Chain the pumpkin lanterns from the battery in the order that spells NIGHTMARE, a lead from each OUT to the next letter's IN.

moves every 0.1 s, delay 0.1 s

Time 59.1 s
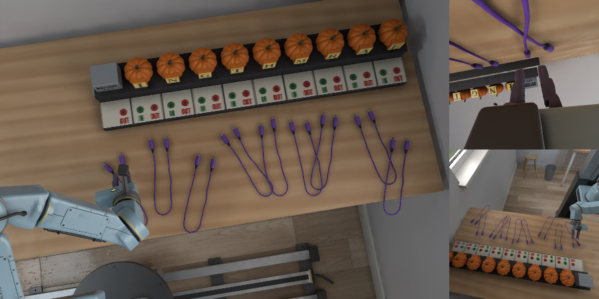C581 R435792279480567572404500473021e386702251

R497509514499502500500
R496512515499502500500
R496513515
R496513514
R497512513e492516506
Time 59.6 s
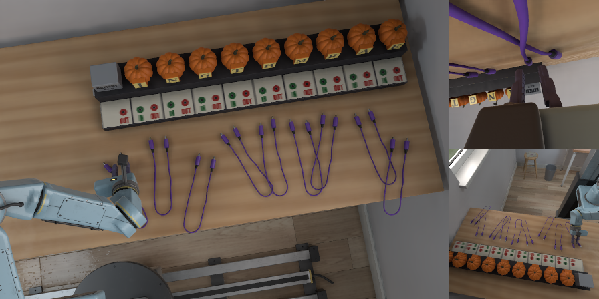C581 R433797286482567572403499476021e381708254

R498509509
R499505506
R499503502
R499504500
R500502500
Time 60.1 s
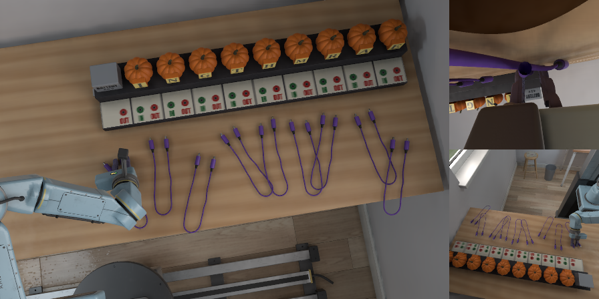C581 R432801290482567572403500476021e379714256

R500502500
R500502500500500499478
hold
hold
hold
hold
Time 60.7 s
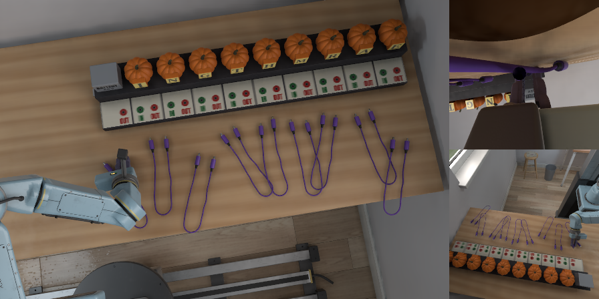C581 R432801290482567572403501476012e379714256

hold
hold
hold
R500499500
R500494500
R500484500
